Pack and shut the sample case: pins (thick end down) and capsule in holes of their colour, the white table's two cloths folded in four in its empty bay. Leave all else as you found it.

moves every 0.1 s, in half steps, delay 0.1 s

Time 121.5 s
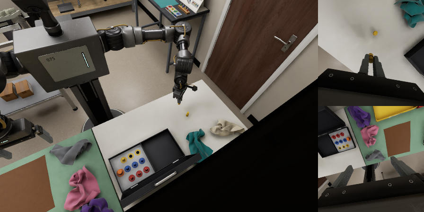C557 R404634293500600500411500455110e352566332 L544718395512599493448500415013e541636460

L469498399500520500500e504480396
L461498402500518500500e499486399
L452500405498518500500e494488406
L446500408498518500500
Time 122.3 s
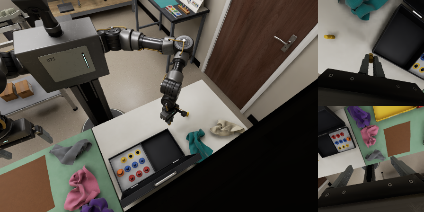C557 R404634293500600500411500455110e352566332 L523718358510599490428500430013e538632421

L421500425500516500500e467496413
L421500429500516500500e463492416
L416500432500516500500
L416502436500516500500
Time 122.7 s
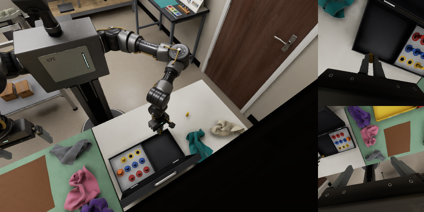C557 R404634293500600500411500455110e352566332 L509719345509599489422501438013e530631403

L414500436500516502500
L414500436500514502500
L414500436498514500500e440498423
L412502436498516500500e437498427
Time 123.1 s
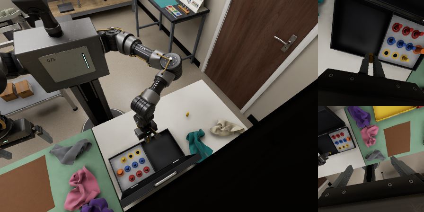C557 R404634293500600500411500455110e352566332 L490719331508599488415500447013e519632387

L412502436500516500500e431498428
L415508440500514500500
L430524450500512500500
L450542463498508500500
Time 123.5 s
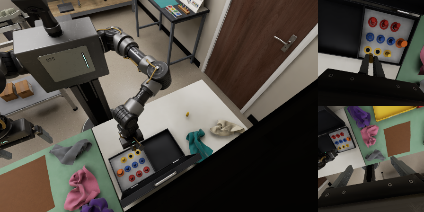C557 R404634293500600500411500455110e352566332 L474722320506599488411500455013e506633374

L474550480
L491550495498502500500
L500540500
L500526500
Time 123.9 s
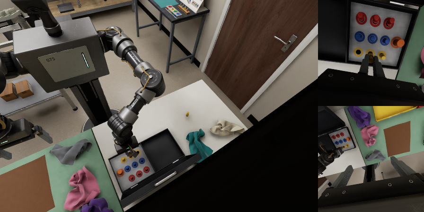C557 R404634293500600500411500455110e352566332 L472731318506599487410500456013e502640371

L500512500
hold
hold
hold
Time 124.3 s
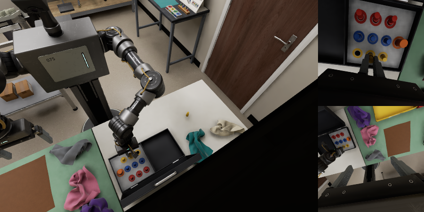C557 R404634293500600500411500455110e352566332 L472732318506599487410500457013e502641371

L500502502
L500506502
L500510502
L500510500
L500512500
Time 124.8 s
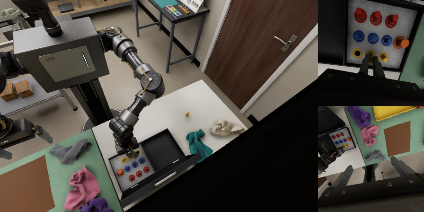C557 R404634293500600500411500455110e352566332 L472734318506599487410500456013e502643371

L500512500
L500514502
L500514502
L500512500
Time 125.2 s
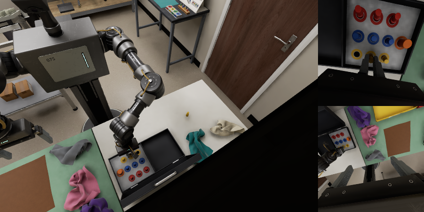C557 R404634293500600500411500455110e352566332 L472737318506599487410500456013e502644371

L500508500
L500504500
hold
L500500500
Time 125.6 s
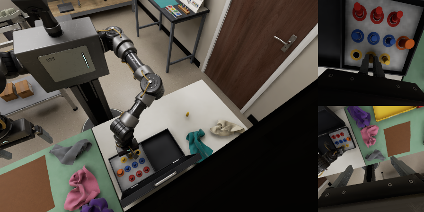C557 R404634293500600500411500455110e352566332 L472738318506599487410500456013e502645371

hold
hold
L500500500502500500515
hold
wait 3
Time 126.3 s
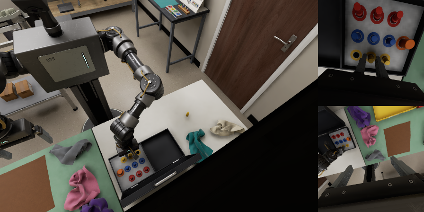C557 R404634293500600500411500455110e352566332 L472738318506599488410500456028e501645371

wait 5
L500500502
hold
hold
hold
L500492500
L500480500e504482503
L500464500e504470501
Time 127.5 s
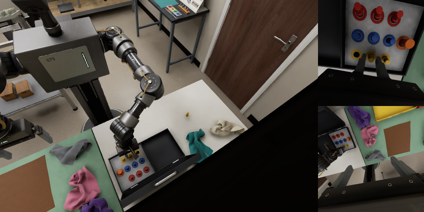C557 R404634293500600500411500455110e352566332 L472736318506599488410500456028e502644371

Re500500500 L502452502e509462505
L515442512500498500500
L533436523500496500500
L559456540500492500500
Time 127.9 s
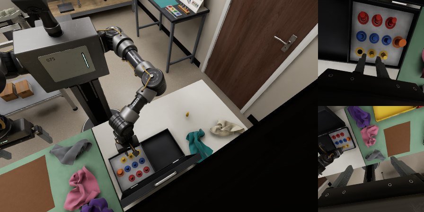C557 R404634293500600500411500455110e352566332 L476724321507599488411500455028e506636374

L578476551500490500503
L591490561500490500500
L593494561500490500500e569490574
L593496561500488500500e563490575
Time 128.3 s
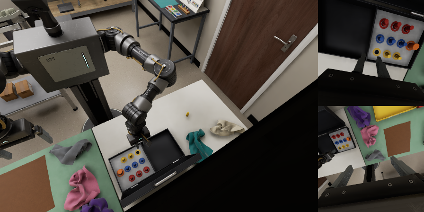C557 R404634293500600500411500455110e352566332 L492722331507599488414500449031e519634387

L591496561502488500500e558494576
L589496562502488500500e552494578
L588496564500488500500
L588500566500488500503
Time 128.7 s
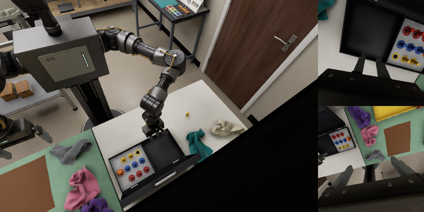C557 R404634293500600500411500455110e352566332 L512721346508599489419500441031e530633403

L586498566500488500500
L584500568500488500500
L583500570500488500500e531498585
L583500572500488500500e525496582
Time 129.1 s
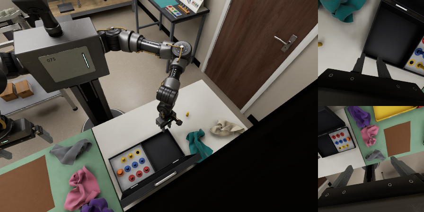C557 R404634293500600500411500455110e352566332 L527721358509599489423499436034e538633420

L583502574500488500500
L579504575500488498500
L578504579502488498500
L576504579500486500500
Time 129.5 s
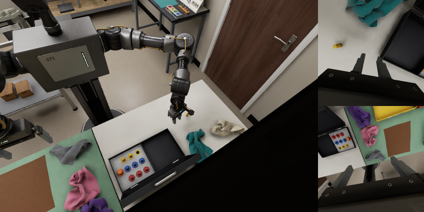C557 R404634293500600500411500455110e351566331 L544722373510599490429500429034e541634437

L575506577500486500500
L573510576500488500500
L571518572500488500500
L553542556
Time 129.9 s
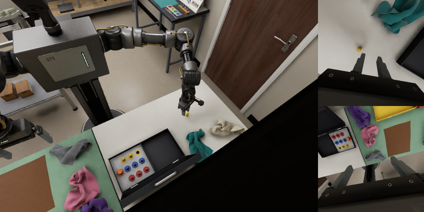C557 R404634293500600500411500455110e351566331 L559724388510599491436499423034e542636451

Re500502500 L534562535500494498500e501518510
L514568516
L504558503
L498542500
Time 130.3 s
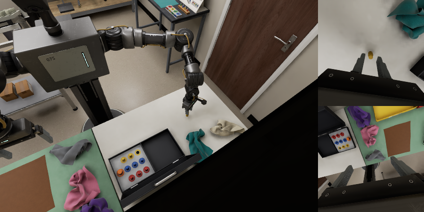C557 R404634293500600500411500455110e351566331 L563738393511599491438500422034e542640452

L500526500500500500500
L500512500
hold
hold
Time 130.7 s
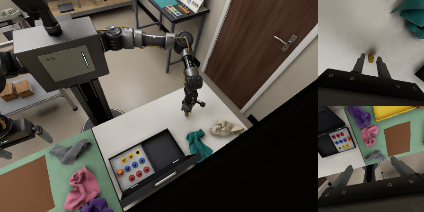C557 R404634293500600500411500455110e351566331 L563740393511599491438500422034e542642450

hold
hold
L498500500500500500496
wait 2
L500498500500500500496
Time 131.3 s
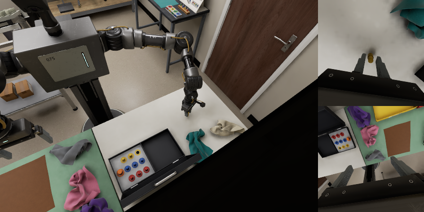C557 R404634293500600500411500455110e351566331 L563740393511599491438500422026e542642450

hold
L500498500500500500496
hold
L500500502500500500496
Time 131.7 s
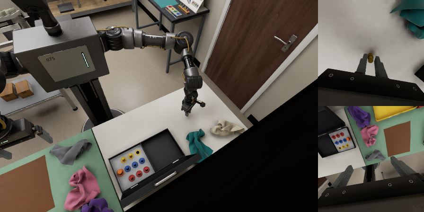C557 R404634293500600500411500455110e351566331 L563740393511599491438500422022e542642451

hold
L500500500500500500496
hold
L500500500500500500496
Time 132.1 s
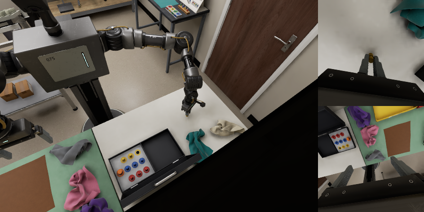C557 R404634293500600500411500455110e351566331 L563740393511599491438500422014e542642451

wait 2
L500498500500500500506
L500492500
L498480500
L498464500
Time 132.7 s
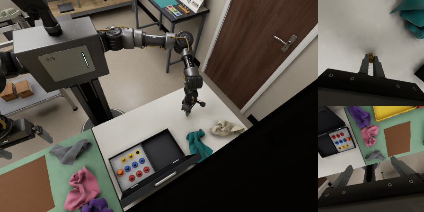C557 R404634293500600500411500455110e351566331 L563738393511599491438500422013e542641451

L498448500
L496432497
L489422490500502500500
L470428468500506500500
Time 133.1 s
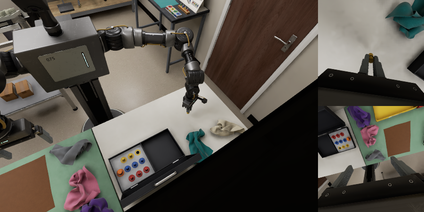C557 R404634293500600500411500455110e351566331 L562726392511599491437500422013e542637454

L449442445502508500500e500468458
L431466428502512500500
L424486421502512500500
L420498419500514500500
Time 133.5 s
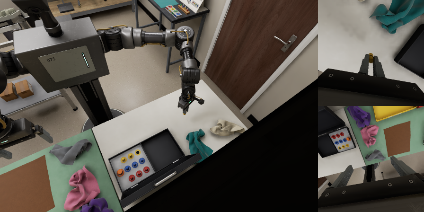C557 R404634293500600500411500455110e352566332 L548718377510599491431500427013e542633443

L420500421500512500500
L422500423500512500500
L419500425500514502500e483492417
L417500424498514502500e479490418
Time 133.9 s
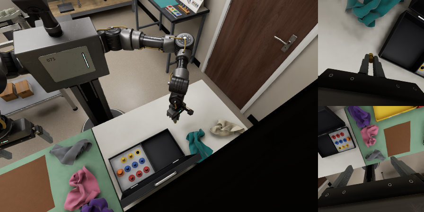C557 R404634293500600500411500455110e352566332 L534718364509599490426500433013e539632427

L417500424498514500500
L415500428500514500500
L413500430500514500500
L410502432500514500500
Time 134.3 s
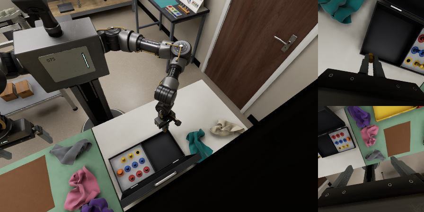C557 R404634293500600500411500455110e352566332 L517718349508599489420500441013e533631409

L410504433500514500500
L410502433500514500500e452498419
L408502435498514500500e446498420
L408502437498514500500e440498421
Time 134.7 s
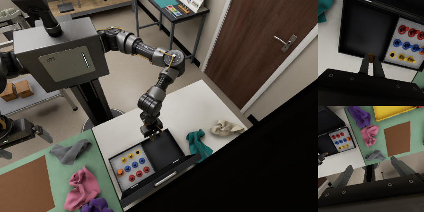C557 R404634293500600500411500455110e351566331 L497719334507599488414500450013e523631392

L409508441500514502500e439506427
L424522447500512502500
L443542462500508500500
L469554478
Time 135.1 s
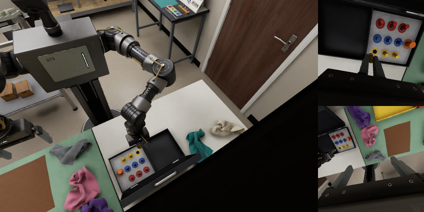C557 R404634293500600500411500455110e352566332 L483723325506599488410500456013e512635380

L487554492498502500500
L498542500
L502528502
hold
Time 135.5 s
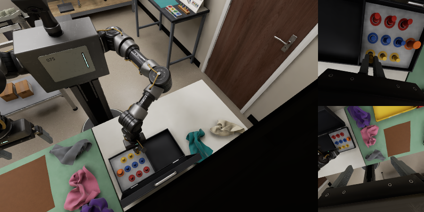C557 R404634293500600500411500455110e352566332 L482732324506599487410500457013e511641378

L500504500
hold
hold
hold
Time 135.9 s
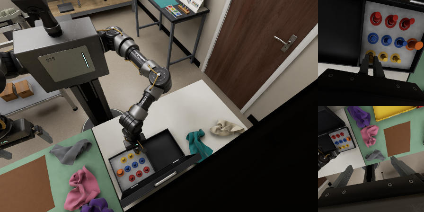C557 R404634293500600500411500455110e352566332 L482733324506599487410500456013e511641378

L500504500
L500506500
L500510500
L500510500
L500512500
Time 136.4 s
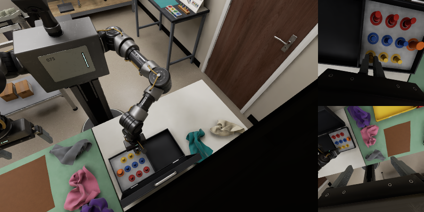C557 R404634293500600500411500455110e351566332 L482734324506599487410500456013e510642378

L500512500
L500512500
L500512500
L500512500
